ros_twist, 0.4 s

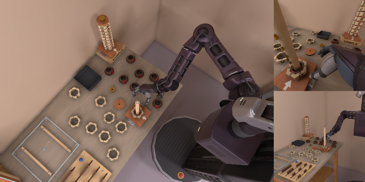R 432 36 69, -3 58 -81, 100 6 0, 63, tips 13 1 105, 20 77 105, 5 77 105, -8 33 56, -18 33 49. Base. Camera 265 278 1083, 20 -25 -95, -79 -61 0

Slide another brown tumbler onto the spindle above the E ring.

twist: {linear: {x: 0.164, y: -0.148, z: 0.010}, angular: {x: -0.01, y: -0.01, z: 0.18}}
gripper: {position: 0.052}
thumb: {thumb_x: 0.000, thumb_y: 0.015, thumb_z: 0.000}
index: {index_x: -0.001, index_y: -0.008, index_z: 0.000}
middle: {middle_x: 0.000, middle_y: -0.008, middle_z: 0.000}
ring: {ring_x: 0.000, ring_y: 0.000, ring_z: -0.002}
little: {little_x: 0.000, little_y: 0.000, little_z: 0.000}
cmd_vel: {linear: {x: 0.000, y: 0.000}, angular: {z: 0.000}}
